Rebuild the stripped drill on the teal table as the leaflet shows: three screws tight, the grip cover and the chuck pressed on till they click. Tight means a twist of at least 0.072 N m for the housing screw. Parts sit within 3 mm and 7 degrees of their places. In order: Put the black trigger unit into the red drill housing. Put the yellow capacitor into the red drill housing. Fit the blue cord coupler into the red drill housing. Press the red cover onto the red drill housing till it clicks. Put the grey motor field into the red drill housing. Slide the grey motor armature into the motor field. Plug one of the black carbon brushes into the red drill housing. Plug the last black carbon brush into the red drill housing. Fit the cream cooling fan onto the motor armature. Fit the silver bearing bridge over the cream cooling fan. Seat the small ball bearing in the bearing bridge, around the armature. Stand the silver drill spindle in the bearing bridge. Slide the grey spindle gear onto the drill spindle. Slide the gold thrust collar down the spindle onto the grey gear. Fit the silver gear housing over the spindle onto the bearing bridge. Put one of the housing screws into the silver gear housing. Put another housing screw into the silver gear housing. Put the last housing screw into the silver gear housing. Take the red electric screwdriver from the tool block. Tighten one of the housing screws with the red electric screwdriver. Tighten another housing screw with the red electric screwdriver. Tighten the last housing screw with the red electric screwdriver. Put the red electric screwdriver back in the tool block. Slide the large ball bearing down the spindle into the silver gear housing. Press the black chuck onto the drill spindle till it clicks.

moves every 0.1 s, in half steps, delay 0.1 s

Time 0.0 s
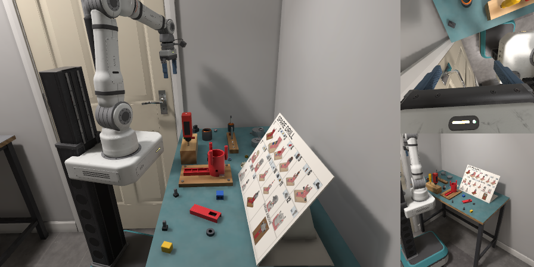C524 R458556574500600500472500404110e415477494

hold
R506496490499500498500
R514492476498500492500
R530484454496500484500
R542476431495500478500
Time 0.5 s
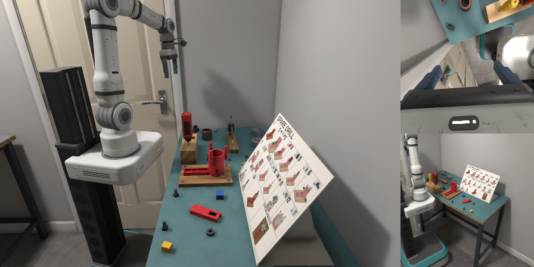C524 R462554567508600498472500404110e413477491

R554470416492500473500
R558466407491500471500
R558466407490500469500
R560466406490502469500
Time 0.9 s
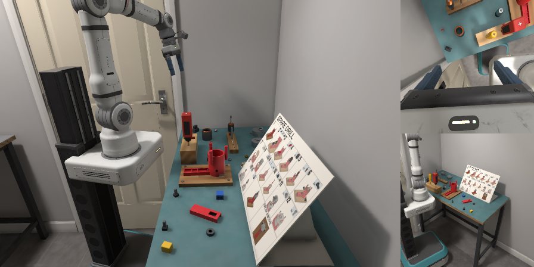C524 R473548549528596493472501404110e406476479

R558468407488502470500
R556468410488500470500
R548474426491500475500
R536480444494500481500
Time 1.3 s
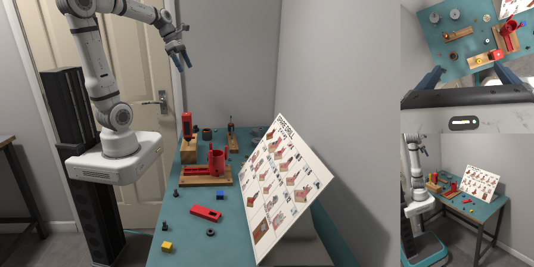C524 R483542533543589487472500404110e398477471

R521488468496500489500
R508494486
hold
hold
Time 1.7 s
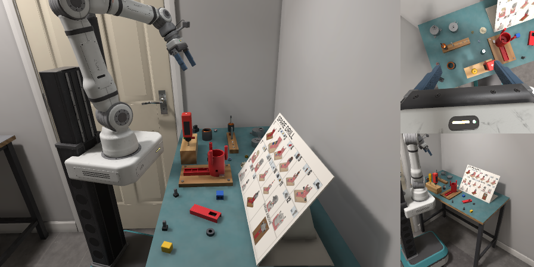C524 R486541529547587486472500404110e396478469

R501504502500500500460
R500516512500496500460
R499532523500488504460
R500556541501478506460
R500578555503470510460
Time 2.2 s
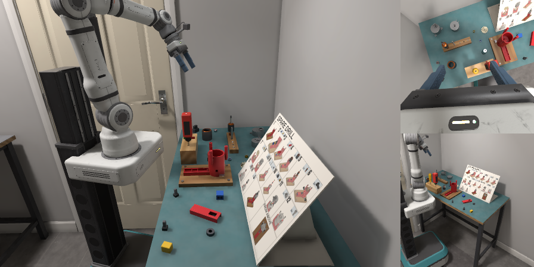C524 R486547534546588490479500402080e399477471

R500590562501466511460
R500592566502464512460
R500594566500464513467
R498596567500464513500
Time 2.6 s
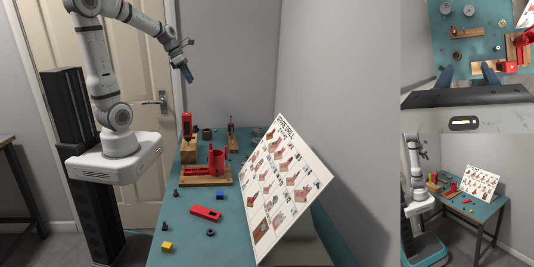C524 R486566547540592501504499400044e407476481

R499596569500464512500
R499594569500464512500
R500594566500464512500
R500594566498464513500
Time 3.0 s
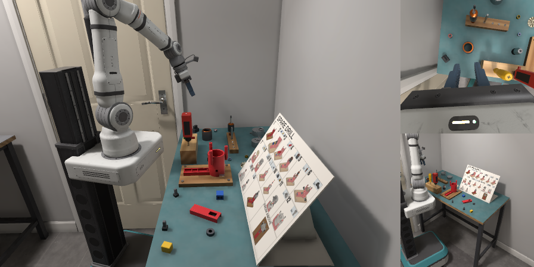C524 R485583559532594508526499403029e419478496

R501594568497462511500
R501594568497462511500
R500596566496464509500
R500596566494466510500
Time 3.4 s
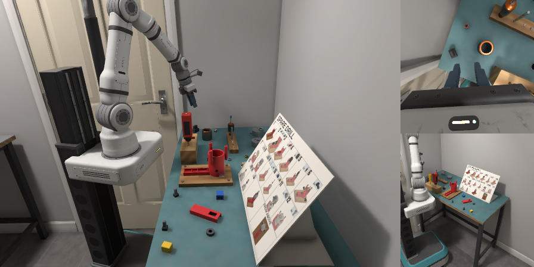C524 R486603573522597512550500413029e432484514

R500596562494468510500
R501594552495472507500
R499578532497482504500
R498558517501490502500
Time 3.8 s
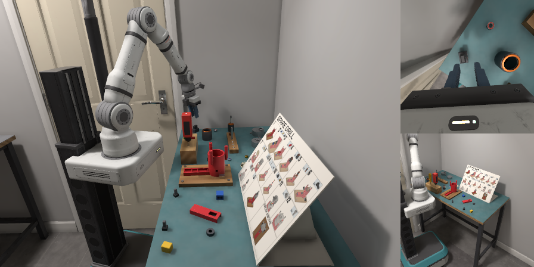C524 R486624585513598511567499426029e443495530

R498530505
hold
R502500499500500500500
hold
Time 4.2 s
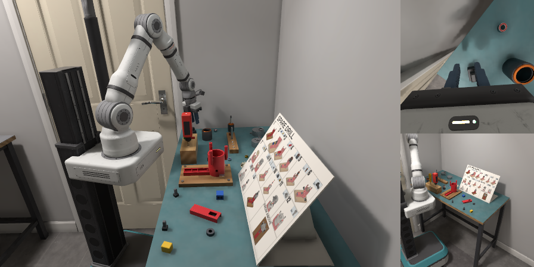C524 R485628586513598512569500427029e445497532

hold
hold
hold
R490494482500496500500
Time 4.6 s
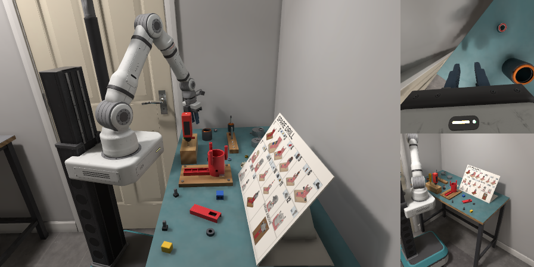C524 R486628586513598512569500427029e445497532

R479490461500492500500
R468486438500488500500
R463488429500484500500
R472500445500488500500
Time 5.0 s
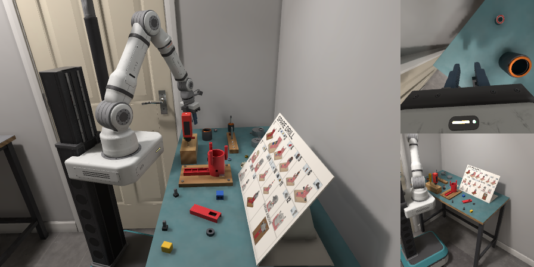C524 R481626577512598513573500432029e441492525

R484512467500492500500
R493514488
R498508496
hold
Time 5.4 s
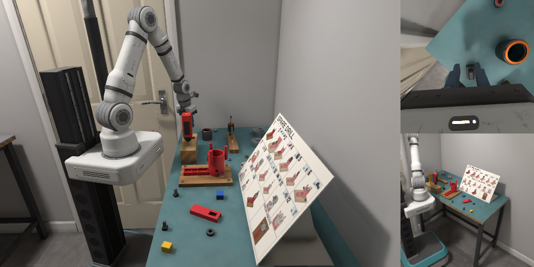C524 R478628571511598514577500436029e441491524

hold
R493494483
R484492467
R483496464
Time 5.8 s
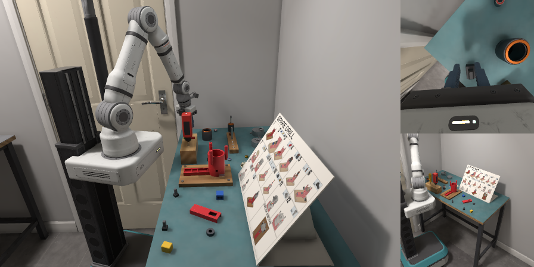C524 R476627568511598513577500436029e440490522

R487506475
R493508488
hold
hold
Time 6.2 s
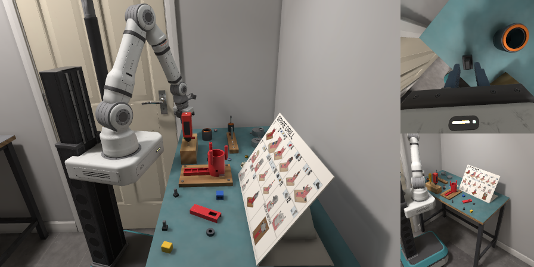C524 R475628564511598513577500436029e440489521

hold
R500518500
R499534498
R499538498498500501500
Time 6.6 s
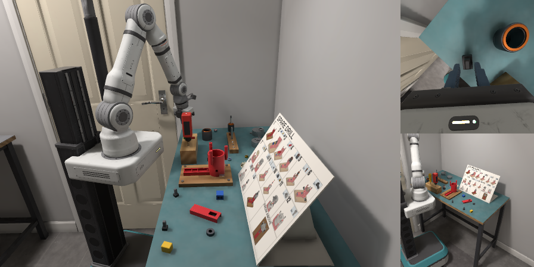C524 R475630564511598513577500436029e441491523

R500528500
R500514500
R500506500
hold
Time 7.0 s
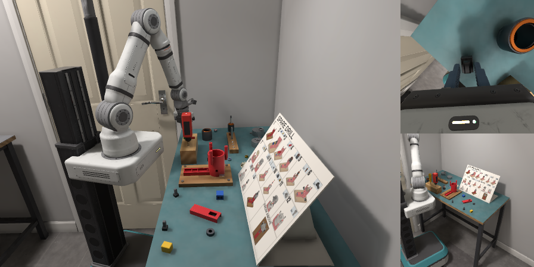C524 R475635564511599513577500436029e444493526

R500500500500502500479
hold
R500498500500500500500
hold
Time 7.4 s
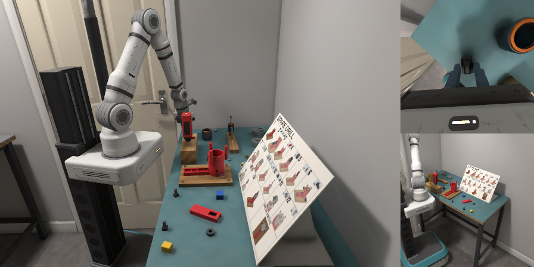C524 R475635564511599513576500435014e444493526

hold
hold
R500500500
R500500500500500500494
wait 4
R500478500
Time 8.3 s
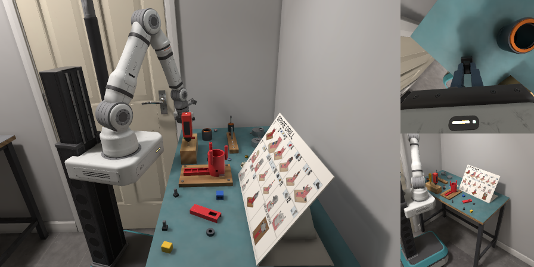C524 R475635564511599513576500435013e444493526

R501450497
R504414491500502500500
R509390484500506500500
R520382466500510500500
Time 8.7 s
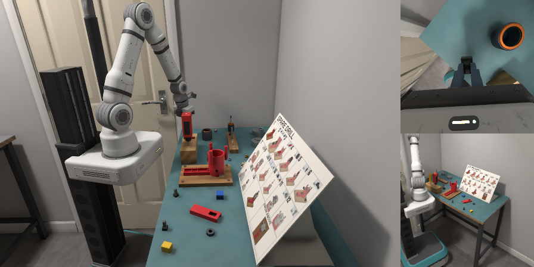C524 R476620562511599513575500434013e435485515

R529390445500516500500
R544416421500524500500
R552444403498530501500
R557474391498532501500
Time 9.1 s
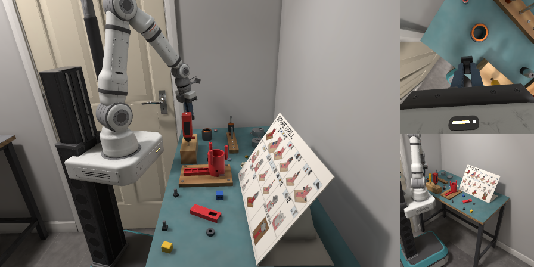C524 R485601545513599511562501422013e426479498

R557492384497534499500
R547502378497534499500
R537504375497536499500
R525504370499534498500
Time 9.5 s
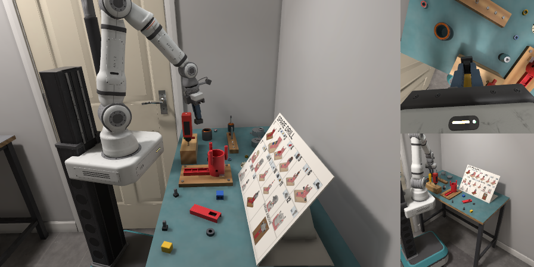C524 R494601521515599507542500409013e425478490

R515504369499534498500
R503504368497532499500
R494504369498532501500
R487506368498532501500
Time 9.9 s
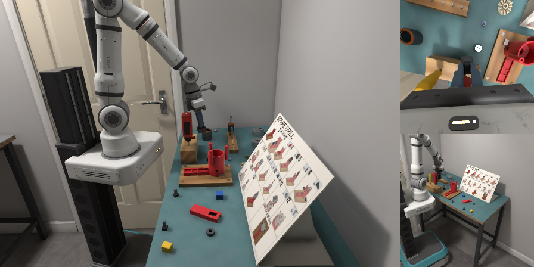C524 R495601497517598505523501403013e421477485

R483506368497532499500
R482512371497530499500
R486520378498528501500
R497536406496522502500
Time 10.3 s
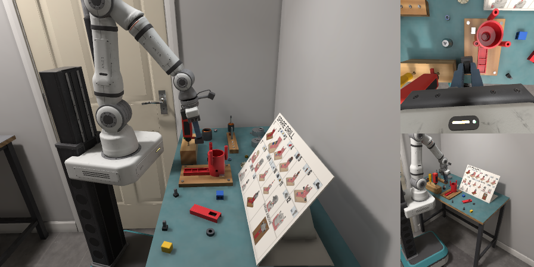C524 R492603472518598501503501400013e420477481

R509554441496514502500
R515576473
R515588490
R508578498
